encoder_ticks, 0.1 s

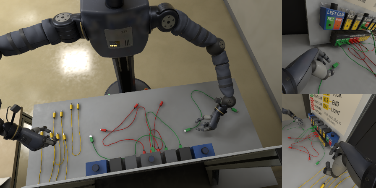R joints 99 76 -107 88 136 -62 -31, 490 -351 294, -29 37 -88, 78 62 0, 14, tips 17 26 106, 18 68 107, 6 43 74, -10 40 66, -22 40 59. L joints 22 60 -44 61 141 -51 -42, 496 390 58, -10 -72 -69, -99 15 -1, 14, tips 15 -26 124, 15 -67 126, 6 -44 75, -10 -40 66, -21 -39 59. Torso joints 853. Base. Camera 709 10 1108, -40 7 -91, 15 99 1
3174,2911,831,3049,3591,1339,1690,14,17,26,106,18,68,107,6,43,74,-10,40,66,-22,40,59,2295,2730,1550,2747,3657,1473,1573,14,15,-26,124,15,-67,126,6,-44,75,-10,-40,66,-21,-39,59,853,0,0,2048

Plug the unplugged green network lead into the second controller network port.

3174,2911,831,3050,3591,1339,1690,15,17,26,106,17,68,107,6,43,74,-10,40,66,-21,40,59,2296,2712,1546,2740,3648,1484,1575,14,15,-26,124,15,-68,126,6,-43,75,-10,-40,66,-21,-39,59,853,0,0,2048
